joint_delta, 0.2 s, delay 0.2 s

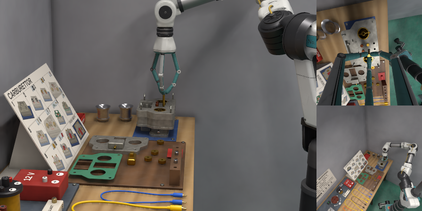R joints 57 130 -79 102 -71 71 44, 158 -652 151, 0 1 -100, -29 96 1, 6, tips 0 -10 198, 7 5 198, -8 4 199. Torso joints 392. Base. Camera 1109 966 644, -48 -83 -28, -87 49 2

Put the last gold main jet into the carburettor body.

R500497493502497491503494t500511496i484492492m516491493 B500500500
